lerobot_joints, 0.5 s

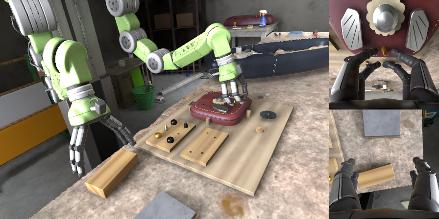R joints 17 -29 75 79 130 134 -152, 482 -321 135, 31 -9 -94, -10 -99 7, 126, tips 18 -74 147, 18 74 147, -18 74 147, -18 -74 147. L joints 0 9 37 72 139 120 49, 627 197 80, 35 0 -94, 0 100 0, 28, tips 18 23 146, 18 -21 146, -18 -15 146, -18 15 146. Torso joints 750. Base. Camera 899 -543 472, -59 66 -47, 78 61 -12
{"right_j1.pos": 17.3, "right_j2.pos": -28.8, "right_j3.pos": 75.1, "right_j4.pos": 78.7, "right_j5.pos": 130.4, "right_j6.pos": 134.1, "right_j7.pos": -152.0, "right_grip.pos": 100, "right_thumb_x.pos": 18.4, "right_thumb_y.pos": -73.8, "right_thumb_z.pos": 146.7, "right_index_x.pos": 18.4, "right_index_y.pos": 73.7, "right_index_z.pos": 146.7, "right_middle_x.pos": -18.4, "right_middle_y.pos": 73.7, "right_middle_z.pos": 146.7, "right_ring_x.pos": -18.4, "right_ring_y.pos": -73.7, "right_ring_z.pos": 146.7, "left_j1.pos": 0.0, "left_j2.pos": 8.6, "left_j3.pos": 37.2, "left_j4.pos": 71.7, "left_j5.pos": 139.0, "left_j6.pos": 120.0, "left_j7.pos": 49.1, "left_grip.pos": 22, "left_thumb_x.pos": 18.2, "left_thumb_y.pos": 22.7, "left_thumb_z.pos": 146.3, "left_index_x.pos": 18.4, "left_index_y.pos": -20.8, "left_index_z.pos": 146.0, "left_middle_x.pos": -18.4, "left_middle_y.pos": -15.2, "left_middle_z.pos": 145.9, "left_ring_x.pos": -18.4, "left_ring_y.pos": 15.3, "left_ring_z.pos": 145.9, "t1.pos": 749.6, "forward.pos": 0.0, "left.pos": 0.0, "turn_left.pos": 0.0}

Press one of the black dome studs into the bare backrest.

{"right_j1.pos": 17.3, "right_j2.pos": -29.0, "right_j3.pos": 75.1, "right_j4.pos": 78.9, "right_j5.pos": 130.5, "right_j6.pos": 134.1, "right_j7.pos": -152.0, "right_grip.pos": 100, "right_thumb_x.pos": 18.4, "right_thumb_y.pos": -73.8, "right_thumb_z.pos": 146.7, "right_index_x.pos": 18.4, "right_index_y.pos": 73.6, "right_index_z.pos": 146.7, "right_middle_x.pos": -18.4, "right_middle_y.pos": 73.6, "right_middle_z.pos": 146.7, "right_ring_x.pos": -18.4, "right_ring_y.pos": -73.6, "right_ring_z.pos": 146.7, "left_j1.pos": -4.7, "left_j2.pos": 1.5, "left_j3.pos": 45.8, "left_j4.pos": 77.2, "left_j5.pos": 131.9, "left_j6.pos": 131.5, "left_j7.pos": 42.7, "left_grip.pos": 27, "left_thumb_x.pos": 18.2, "left_thumb_y.pos": 25.2, "left_thumb_z.pos": 146.7, "left_index_x.pos": 18.4, "left_index_y.pos": -25.7, "left_index_z.pos": 146.4, "left_middle_x.pos": -18.4, "left_middle_y.pos": -24.9, "left_middle_z.pos": 146.1, "left_ring_x.pos": -18.4, "left_ring_y.pos": 24.0, "left_ring_z.pos": 146.4, "t1.pos": 749.8, "forward.pos": 0.1, "left.pos": 0.1, "turn_left.pos": 0.0}
